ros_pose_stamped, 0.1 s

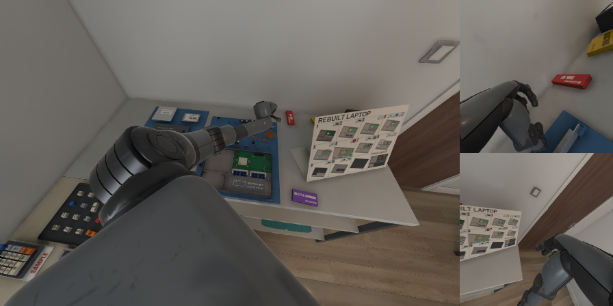R 582 -241 430, 0 0 -100, 100 0 0, 96, tips 17 -13 122, 29 106 123, 6 107 125, -18 107 121. L 757 418 37, 28 10 -95, -90 -32 -30, 19, tips 18 -22 108, 26 -71 109, 6 -44 75, -13 -41 67. Base. Head 48 55. Camera 99 54 662, 39 43 -82, 74 -68 0
right_pose: {position: {x: 0.5818, y: -0.2414, z: 0.4295}, orientation: {x: -0.707, y: -0.707, z: 0.000, w: 0.000}}
right_gripper: {position: 0.0960}
right_thumb: {thumb_x: 0.0168, thumb_y: -0.0127, thumb_z: 0.1219}
right_index: {index_x: 0.0291, index_y: 0.1060, index_z: 0.1235}
right_middle: {middle_x: 0.0056, middle_y: 0.1070, middle_z: 0.1246}
right_ring: {ring_x: -0.0180, ring_y: 0.1068, ring_z: 0.1211}
left_pose: {position: {x: 0.7574, y: 0.4181, z: 0.0372}, orientation: {x: -0.809, y: 0.569, z: -0.086, w: 0.123}}
left_gripper: {position: 0.0187}
left_thumb: {thumb_x: 0.0176, thumb_y: -0.0220, thumb_z: 0.1080}
left_index: {index_x: 0.0261, index_y: -0.0707, index_z: 0.1092}
left_middle: {middle_x: 0.0056, middle_y: -0.0437, middle_z: 0.0751}
left_ring: {ring_x: -0.0131, ring_y: -0.0406, ring_z: 0.0670}
base: {forward: 0.0000, left: 0.0000, turn_left: 0.000}
head: {pan: 0.829, tilt: 0.954}

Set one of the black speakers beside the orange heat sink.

right_pose: {position: {x: 0.5816, y: -0.2417, z: 0.4296}, orientation: {x: -0.707, y: -0.707, z: 0.000, w: 0.000}}
left_pose: {position: {x: 0.7533, y: 0.4203, z: 0.0499}, orientation: {x: -0.816, y: 0.560, z: -0.081, w: 0.115}}
left_gripper: {position: 0.0180}
left_thumb: {thumb_x: 0.0176, thumb_y: -0.0236, thumb_z: 0.1080}
left_index: {index_x: 0.0261, index_y: -0.0693, index_z: 0.1093}
left_middle: {middle_x: 0.0056, middle_y: -0.0437, middle_z: 0.0754}
left_ring: {ring_x: -0.0132, ring_y: -0.0406, ring_z: 0.0672}
head: {pan: 0.828, tilt: 0.954}
